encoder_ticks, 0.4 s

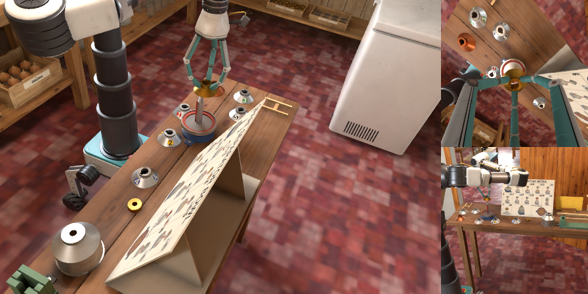R joints 68 54 -67 127 82 -102 148, 474 -209 184, 0 0 -100, 19 -98 0, 26, tips 0 -18 199, 17 10 199, -19 11 199. Torso joints 465. Base. Camera 750 -942 715, -20 69 -70, 92 38 11
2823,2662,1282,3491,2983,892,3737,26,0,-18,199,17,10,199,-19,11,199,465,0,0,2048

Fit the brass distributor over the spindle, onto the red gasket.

2808,2674,1280,3512,2975,900,3765,11,0,-7,195,1,2,193,-2,1,193,465,0,0,2048
